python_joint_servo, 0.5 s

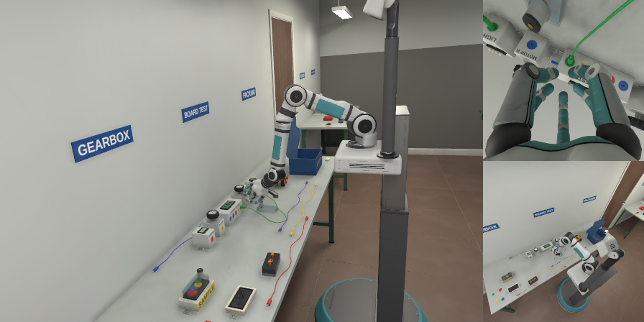R joints -20 56 114 45 -42 -78, 642 86 108, 72 -24 -65, 52 81 28, 36, tips 0 -26 146, 25 -9 147, 15 21 147, -16 21 147, -24 -8 147. Torso joints 833. Base. Camera -27 1761 843, 37 -89 -28, -93 -36 -8
arm.servo_j([-0.350, 0.983, 1.983, 0.788, -0.737, -1.355])
arm.gripper.move(0.036)
arm.move_thumb(0.000, -0.026, 0.146)
arm.move_index(0.025, -0.009, 0.147)
arm.move_middle(0.015, 0.021, 0.147)
arm.move_ring(-0.016, 0.021, 0.147)
arm.move_little(-0.024, -0.008, 0.147)
torso.move(0.833)
base.move(0.000, 0.000, 0.000)

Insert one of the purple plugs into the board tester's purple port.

arm.servo_j([-0.245, 0.844, 2.226, 0.166, -0.744, -1.104])
arm.move_thumb(0.000, -0.027, 0.147)
arm.move_index(0.025, -0.008, 0.147)
